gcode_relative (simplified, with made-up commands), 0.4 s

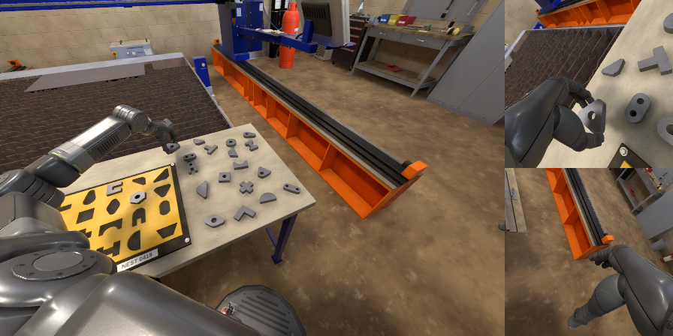R 333 -399 1062, 0 0 -100, 100 0 0, 96, tips 15 -12 123, 21 106 124, 4 106 125, -13 107 122, -28 104 102. L 503 566 921, 0 0 -100, -96 -28 0, 49, tips 15 -11 124, 24 -75 125, 6 -75 125, -10 -40 58, -21 -40 53. Base. Head 20 45. Camera 84 29 1391, 64 24 -73, 34 -94 -1

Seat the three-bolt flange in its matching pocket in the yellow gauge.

T1 G91 G1 X-1.0 Y0.1 Z0.3
T2 G91 G1 X-82.4 Y-37.8 Z4.9 A-0.2 B0.0 C10.2 S34.5
T2 M100 (ring) -1.1 -0.7 -0.7
